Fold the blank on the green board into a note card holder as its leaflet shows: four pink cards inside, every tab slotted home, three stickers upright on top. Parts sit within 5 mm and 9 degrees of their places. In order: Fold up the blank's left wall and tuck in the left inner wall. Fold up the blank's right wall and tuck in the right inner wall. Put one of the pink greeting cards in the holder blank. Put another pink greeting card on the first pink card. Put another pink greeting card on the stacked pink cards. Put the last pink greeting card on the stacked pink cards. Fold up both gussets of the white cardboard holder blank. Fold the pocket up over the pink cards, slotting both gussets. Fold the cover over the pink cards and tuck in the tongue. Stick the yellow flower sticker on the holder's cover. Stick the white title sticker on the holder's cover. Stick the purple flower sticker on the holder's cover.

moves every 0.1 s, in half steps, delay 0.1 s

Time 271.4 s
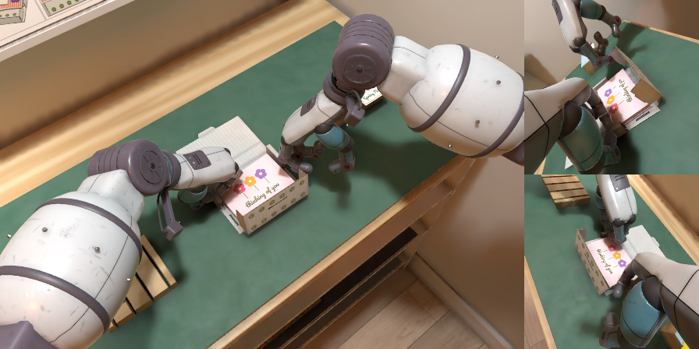C558 R526677365531592476410537524017t524532633i525584635m509554593e635646337 L477690361495599514422505438000t524457632i527432635m509445579e438608232

R508500512
R505500509
hold
hold
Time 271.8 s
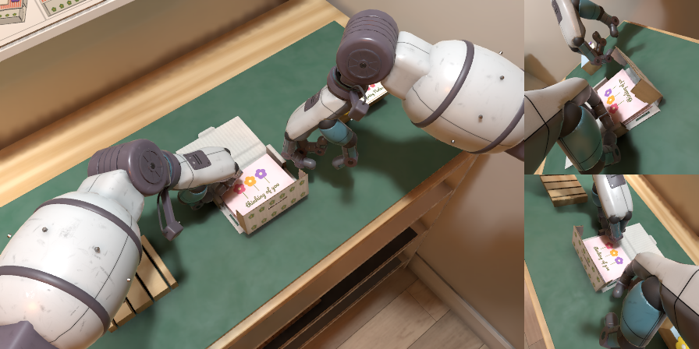C558 R528676367531592476410537525017t524532633i525584635m509554593e636646338 L477690361495599514422505438000t524457632i527432635m509445579e438608232

R500502500
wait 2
R497482501
R493466501
R487464499
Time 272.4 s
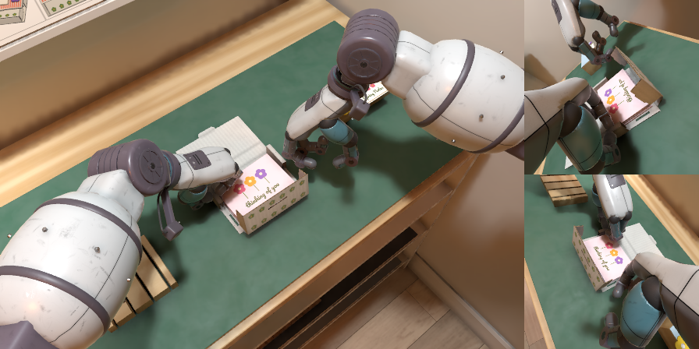C558 R528675367531592476410537524017t524532633i525584635m509554593e636646338 L477690361495599514422505438000t524457632i527432635m509445579e438608232

R481474494
R473482492
R469490491
R479498493
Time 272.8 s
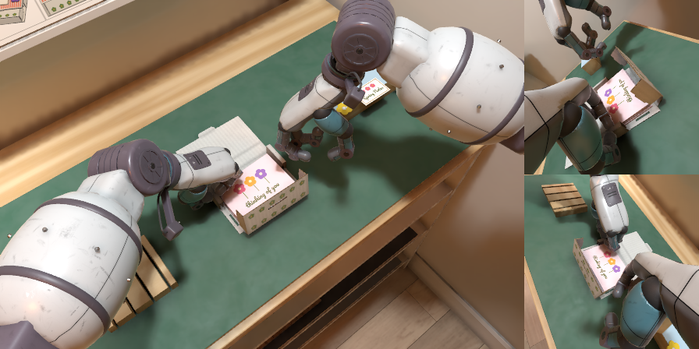C558 R524669366531592476410537525017t524532633i525584635m509554593e632644340 L477690361495599514422505438000t524457632i527432635m509445579e438608232

hold
hold
hold
hold
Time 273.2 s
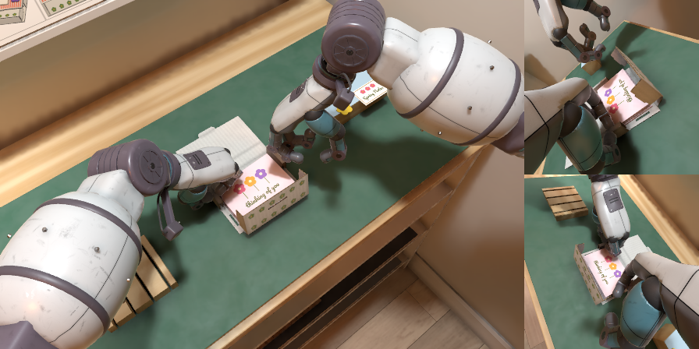C558 R521668365532592476410537524017t524532633i525584635m509554593e630644340 L477690361495599514422505438000t524457632i528432635m509445579e438608232

R490508487
R485518474
R490530474
R498534486
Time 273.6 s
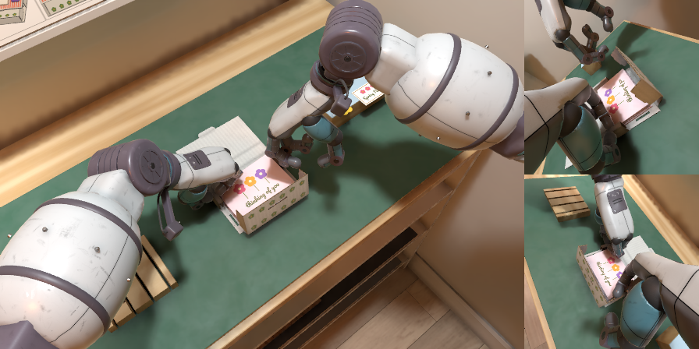C558 R520670362531592476410537525017t524532633i525584635m509554593e629646339 L477690361495599514422505438000t524457632i527432635m509445579e438608232

R506530496
R510520502
R507510503
hold
